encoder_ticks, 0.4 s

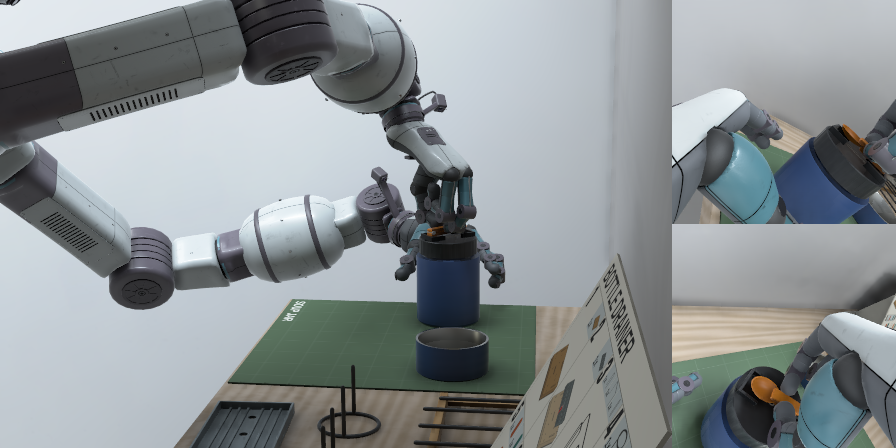R joints 136 3 -111 75 -95 103 -46, 805 77 141, -3 -1 -100, 39 -92 0, 1, tips 25 42 134, 28 71 134, 9 56 79. L joints 64 31 -19 80 100 -61 15, 832 142 63, -23 -92 -33, -97 25 -2, 119, tips 22 14 152, 30 -130 153, 6 -130 155. Torso joints 400. Base. Camera 419 -1517 505, 14 97 -21, 99 -15 -2
3591,2081,783,2904,972,3215,1520,1,25,42,134,28,71,134,9,56,79,2781,2396,1830,2961,3190,1352,2213,119,22,14,152,30,-130,153,6,-130,155,400,0,0,2048

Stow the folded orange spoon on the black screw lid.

3580,2111,810,2910,993,3191,1540,0,26,47,132,28,64,131,9,56,79,2781,2396,1829,2961,3189,1352,2214,119,22,14,152,30,-130,154,6,-130,155,400,0,0,2048
